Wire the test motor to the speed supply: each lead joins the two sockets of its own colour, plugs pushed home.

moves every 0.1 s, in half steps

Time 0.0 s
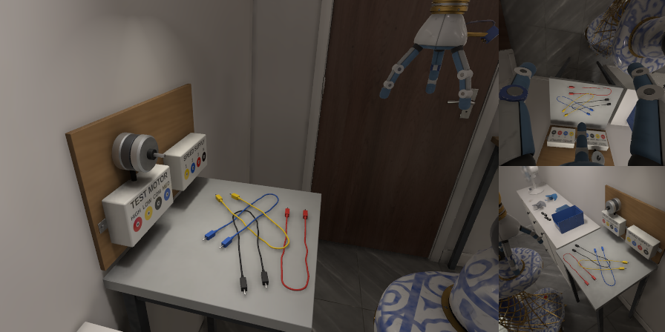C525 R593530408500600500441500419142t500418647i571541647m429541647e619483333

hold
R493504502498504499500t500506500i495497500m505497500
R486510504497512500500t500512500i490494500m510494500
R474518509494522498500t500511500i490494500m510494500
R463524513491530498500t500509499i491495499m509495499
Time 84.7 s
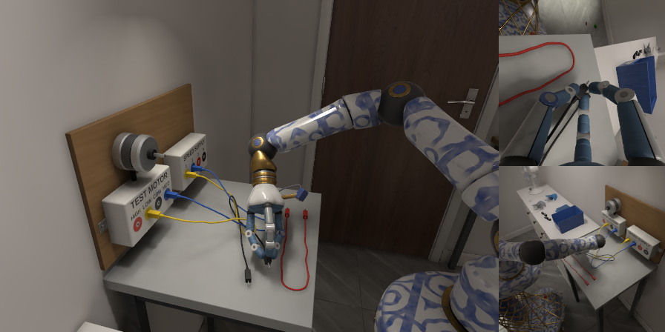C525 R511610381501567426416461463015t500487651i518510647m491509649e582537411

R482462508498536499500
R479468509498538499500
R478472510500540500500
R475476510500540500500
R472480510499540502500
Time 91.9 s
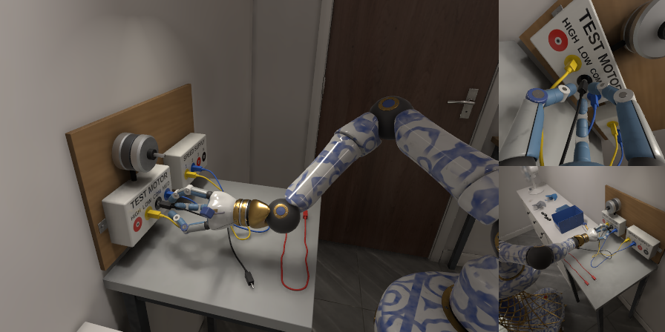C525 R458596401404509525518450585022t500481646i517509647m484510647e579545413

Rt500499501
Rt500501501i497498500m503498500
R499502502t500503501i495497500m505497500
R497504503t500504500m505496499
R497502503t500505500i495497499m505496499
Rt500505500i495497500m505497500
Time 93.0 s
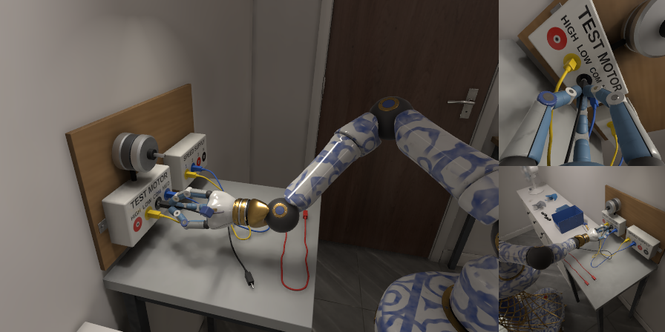C525 R458596402404509525518450585004t500491647i509505647m491505647e579545413

R480496504t500514492i480488487m520488487
R478498504t500516491i479488486m521489486
R472500505
R472500505
R465500507
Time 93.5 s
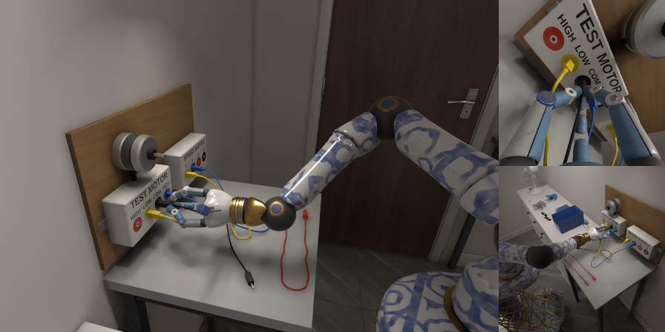C525 R456596402404509526518450585002t500491646i507504647m491503646e578545413

R458502509
R454502510500498503500
R454502510
hold
R465502507
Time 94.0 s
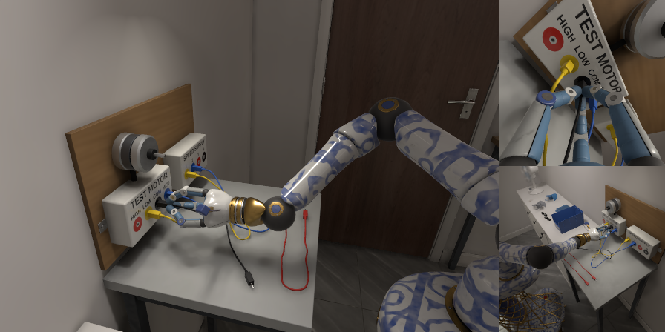C525 R456596402404509526518451585002t500491646i507504646m490503645e577546413

R476502503
R486502501
R496502499
R500502497500498500500
R503500497
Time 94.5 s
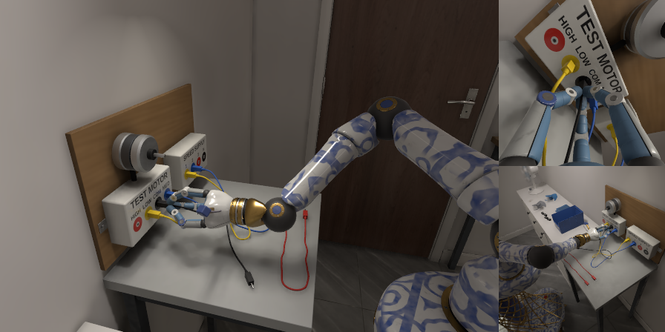C525 R456596402404508525518451585002t500492646i507505647m491504647e578545413

hold
hold
hold
Rt500512493i483489487m519490488
Rt500502497i494495494m508496494
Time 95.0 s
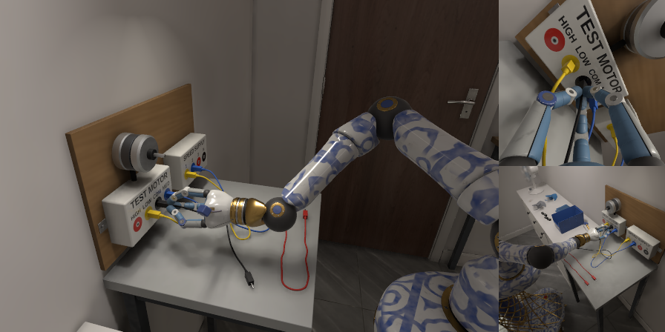C525 R457596402404508525518451585002t500492646i507505647m491504647e578545413

Rt500492500i506503499m496504499
Rt500489501i511505500m491507500
Rt500488501i512506501m490508501
Rt500491501i508504501m493505501
Rt500494500i503502500m497502500
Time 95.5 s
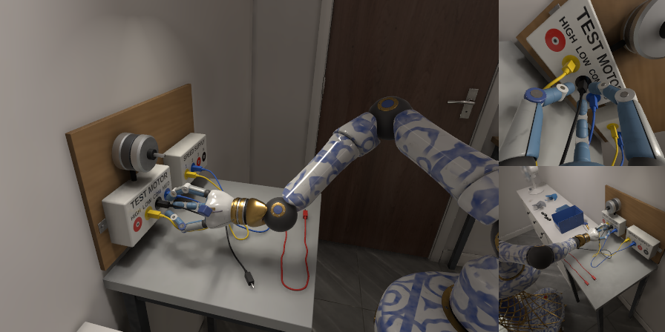C525 R457596402403508525518451585027t500478647i518510647m482511647e579545413

hold
Rm500499500
Rt500499500
R504500498500500497500t500501500
R513498498498500490500
R524494494496500480500t500502501
R535490490492500469500
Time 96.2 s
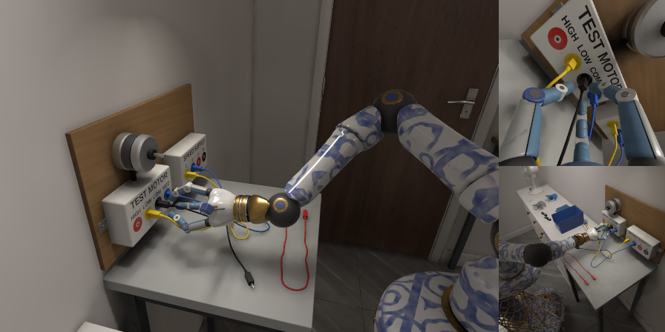C525 R459596401404515525514451586027t500478647i518511646m482510647e580539412

R538488490490500462500
R536488492490500457500t500501500
R529488494490500454500
R525488493490500454500
R522488496490500454500
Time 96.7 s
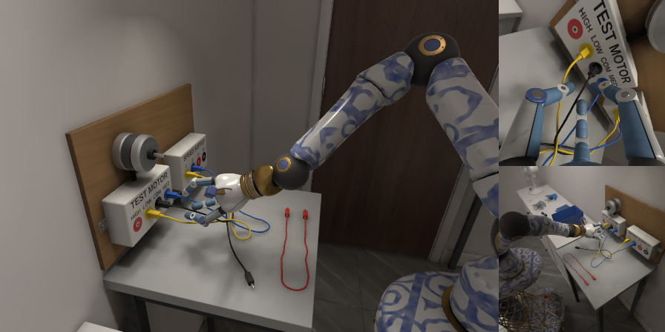C525 R468594399417551521497457590026t500479647i518511646m482510647e582510394

R520488496490498454500
R515482498490494457500
R511476496490488460500e442450362
R513476498493480462500e452476400
R521488497496476462500
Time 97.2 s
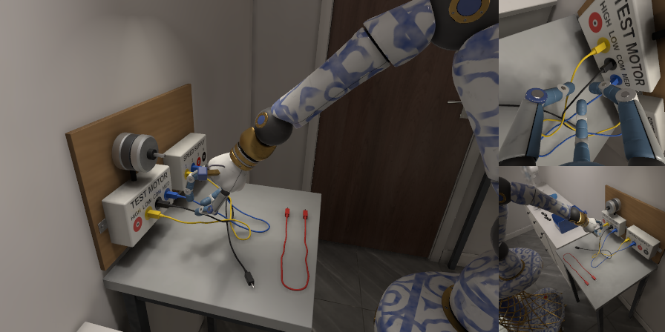C525 R472591397437577511477468592026t500479647i518511646m482510647e571494363

R525500495498470469500
R528508492500462479500
R528510492502458489500
R525510493501454496500
R523512491500454500500
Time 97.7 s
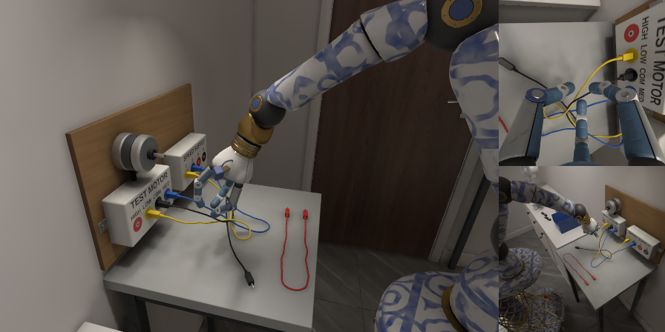C525 R480591395453588492441475577026t500479647i518511646m482510647e570495364

R524512494499454502500
R522512493499456502500
R521510494497456503500
R519512493496456505500
R519510493495456509500
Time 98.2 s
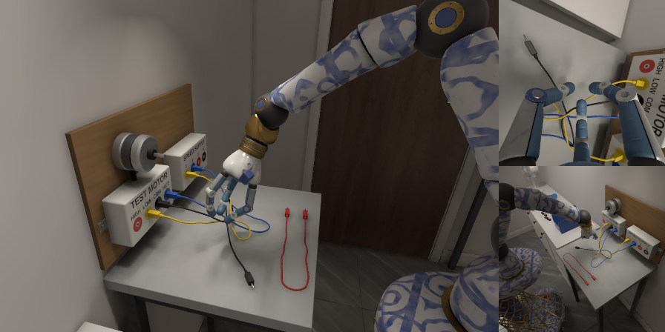C525 R486594392458587473416474548026t500479647i518511646m482510647e572498374

R518512494495456509500
R518512494493456508500
R518512494492456506500
R518512492492456506500
R517514493492456506500
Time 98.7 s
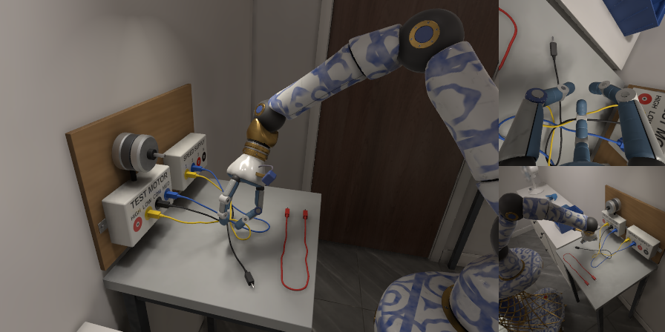C525 R491597390467582453406469513026t500479647i518511646m482510647e572505384

R517516493490456505500
R517518493490456502500
R515518492490456502500
R512518489489456504500
R512522489489456504500
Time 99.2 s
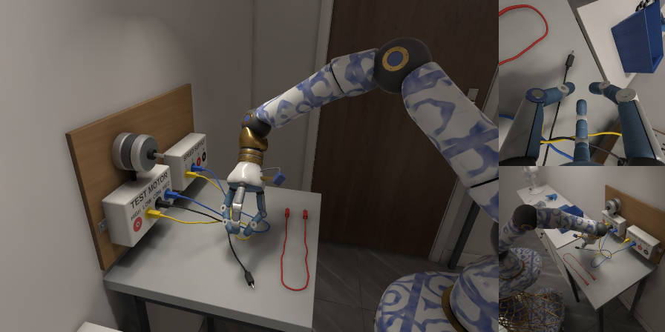C525 R496602388487576437409466478026t500479647i518511646m482510647e567516392

R512524489489458501500
R511526488489460501500
R508528488489464501500
R506530490490470499500
R506530490491478498500
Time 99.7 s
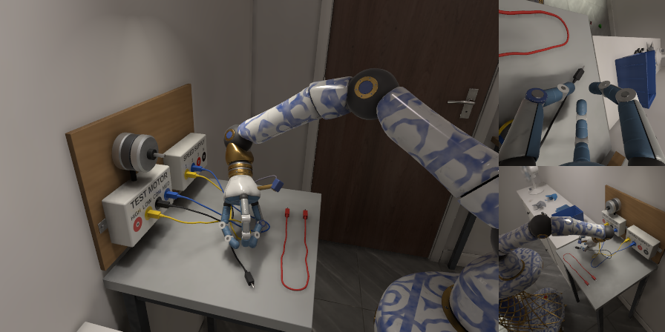C525 R499608385509569429421462452026t500479647i518511646m482510647e558530396

R504528490493486499500
R501520493496492499500
hold
R501502498
hold
